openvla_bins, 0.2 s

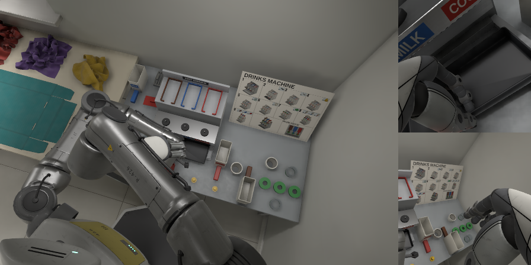R -115 63 712, 0 33 94, 94 -33 12, 104, tips 9 -10 133, 25 112 135, 7 113 135, -11 113 131. L -96 114 1268, -3 49 87, -27 83 -48, 0, tips 16 -39 135, 25 -53 130, 6 -54 131, -11 -43 72. Base. Camera 1271, 0 -33 -94

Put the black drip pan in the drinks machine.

128 128 128 128 128 128 255 128 128 128 128 128 128 128 128 128 128 128 128 128 128 128 128 128 128 0 128 128 128 128 127 129 128 127 129 128 128 128 128 128 128
